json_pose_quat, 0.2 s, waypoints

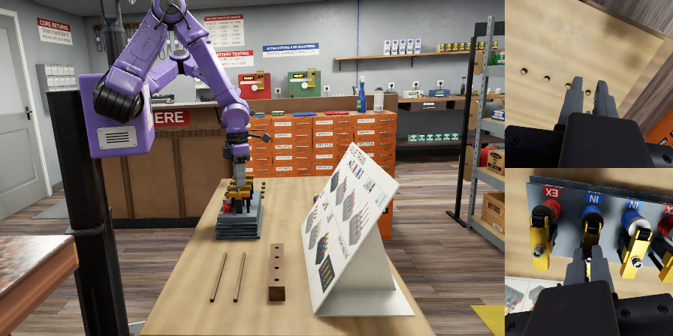R 392 -226 160, 1 0 -100, -6 100 0, 10. L 433 184 196, 0 0 -100, 7 100 0, 17. Base. Camera 231 -1293 474, 18 95 -25, 98 -20 -5
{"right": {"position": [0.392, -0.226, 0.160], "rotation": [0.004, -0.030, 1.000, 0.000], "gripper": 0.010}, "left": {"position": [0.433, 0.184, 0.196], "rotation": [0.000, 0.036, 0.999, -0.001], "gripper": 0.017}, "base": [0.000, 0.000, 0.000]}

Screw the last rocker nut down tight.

{"right": {"position": [0.392, -0.227, 0.161], "rotation": [0.001, -0.027, 1.000, 0.002], "gripper": 0.000}, "left": {"position": [0.434, 0.183, 0.196], "rotation": [-0.001, 0.036, 0.999, 0.000]}}
